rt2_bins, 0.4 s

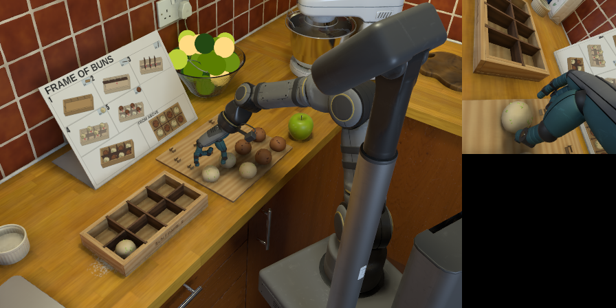R 483 143 64, 0 0 -100, 40 92 0, 38, tips 12 5 105, 12 74 106, 5 37 62. Base. Camera -422 614 927, 67 -39 -63, -51 -86 0

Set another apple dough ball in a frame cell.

0 128 128 112 128 128 128 154 127 132 128 128 124 128 128 128 128 128 128 128
